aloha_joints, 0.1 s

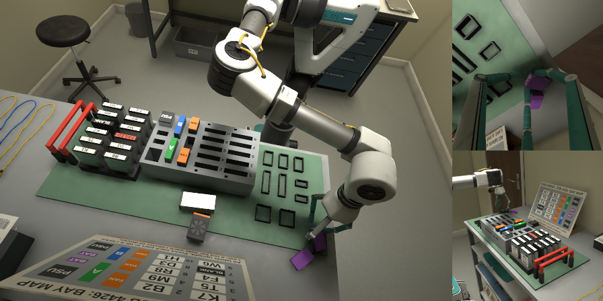R joints 95 16 -99 91 88 -79 52, 629 46 861, 6 3 -100, 92 39 7, 36, tips 0 -23 199, 22 12 200, -22 11 199. Torso joints 311. Base. Camera 870 -250 1538, -56 -1 -83, -16 98 10
[1.660, 0.272, -1.725, 1.583, 1.531, -1.381, 0.912, 0.21, 0.000, -0.023, 0.199, 0.022, 0.012, 0.200, -0.022, 0.011, 0.199, 0.311, 0.000, 0.000, 0.000]

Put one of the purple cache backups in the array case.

[1.696, 0.326, -1.724, 1.687, 1.475, -1.337, 0.974, 0.12, 0.000, -0.023, 0.199, 0.019, 0.011, 0.199, -0.019, 0.011, 0.199, 0.311, 0.000, 0.000, 0.000]
